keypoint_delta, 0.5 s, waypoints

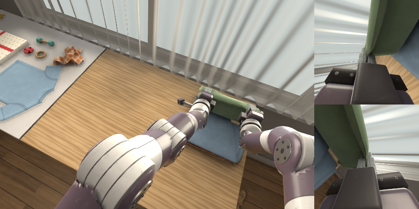R 440 657 424, 41 35 85, 15 -94 31, 8. L 263 659 509, 41 36 84, -15 93 -32, 7. Base. Camera 847, 4 83 55, 100 -5 0

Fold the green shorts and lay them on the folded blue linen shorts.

R493514482501494501499503498 L492514482500495502499503500 B500500500
